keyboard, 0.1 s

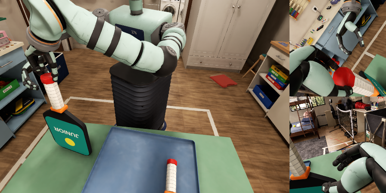R -350 314 455, 65 57 -50, -62 0 -79, 36, tips 13 15 105, 18 63 106, 4 63 106. L -268 237 378, 1 100 0, 95 -1 -31, 21, tips 12 -16 104, 12 -61 105, 5 -37 53. Base. Camera 599, 3 62 79, 100 -5 0

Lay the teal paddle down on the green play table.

L> d3 f1 w10 x15 thumb 1 -1 0
